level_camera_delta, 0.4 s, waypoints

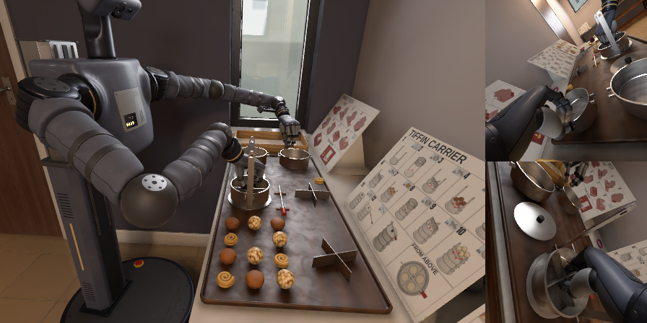R 35 411 744, 12 99 -12, 78 -1 63, 0, tips 15 35 124, 16 57 126, 7 45 62, -10 43 56, -22 42 51. L 214 374 1100, 11 93 -36, -28 38 88, 20, tips 15 -29 125, 24 -64 125, 6 -65 125, -10 -40 66, -21 -39 60. Base. Camera 454, 1 39 92, 100 -3 0

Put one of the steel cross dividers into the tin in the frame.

R500500500501500499505t500497500i499503500m500499501r500499501l500500500 L500500500501499500501t500500500i500499500m500500500r500500500l500500500 B500500500
